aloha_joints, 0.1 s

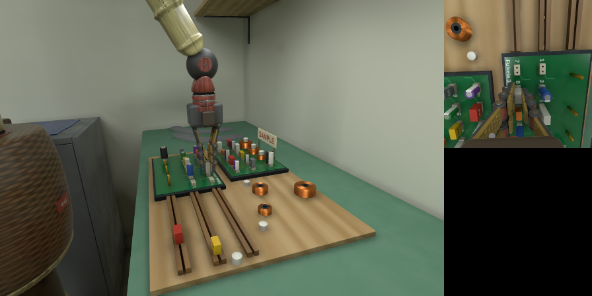R joints -5 26 32 92 1 30 88, 580 53 60, -1 1 -100, -99 -11 1, 12. Torso joints 263. Camera 511 -604 325, 16 94 -31, 98 -18 -4
[-0.091, 0.454, 0.565, 1.600, 0.015, 0.527, 1.538, 0.09, 0.263]

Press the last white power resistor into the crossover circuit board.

[-0.090, 0.447, 0.567, 1.606, 0.015, 0.521, 1.538, 0.22, 0.262]
